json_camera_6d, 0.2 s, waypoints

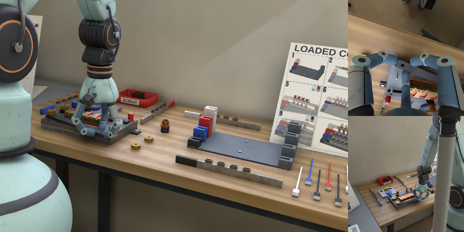R -187 47 960, -7 95 31, -81 -24 53, 27, tips 0 -26 132, 15 9 133, -19 11 133. Base. Camera 381, 7 -95 -31
{"arm": {"position": [-0.187, 0.047, 0.960], "rotation": [-0.575, 0.216, -0.789, -0.815, -0.239, 0.528], "gripper": 0.027, "thumb": [0.000, -0.026, 0.132], "index": [0.015, 0.009, 0.133], "middle": [-0.019, 0.011, 0.133]}, "base": [0.000, 0.000, 0.000]}

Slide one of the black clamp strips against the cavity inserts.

{"arm": {"position": [-0.187, 0.047, 0.960], "rotation": [-0.578, 0.216, -0.787, -0.813, -0.236, 0.532], "gripper": 0.011, "thumb": [0.000, -0.021, 0.130], "index": [0.011, 0.006, 0.129], "middle": [-0.013, 0.008, 0.130]}, "base": [0.000, 0.000, 0.000]}
